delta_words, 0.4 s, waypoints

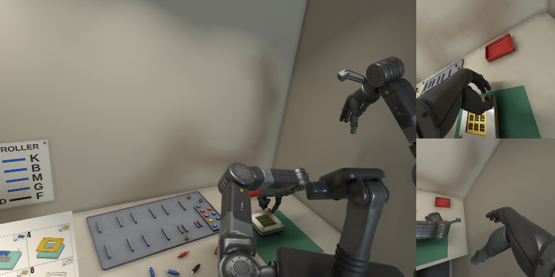R 500 305 945, 0 100 0, 14 0 99, 96, tips 15 -12 123, 21 106 124, 4 106 125, -13 107 122, -28 104 102. L 334 749 1064, 0 100 0, 73 0 -68, 23, tips 16 -25 125, 24 -63 126, 6 -64 125, -10 -41 65, -22 -39 59. Base. Camera 1599, 4 39 92, 99 -10 0

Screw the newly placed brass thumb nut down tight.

R right 0 tipaway 0 L left 8 up 1 near 13 ccw 5 close 6t500494499i500500500m500500500r500501501l501500501 B500500500
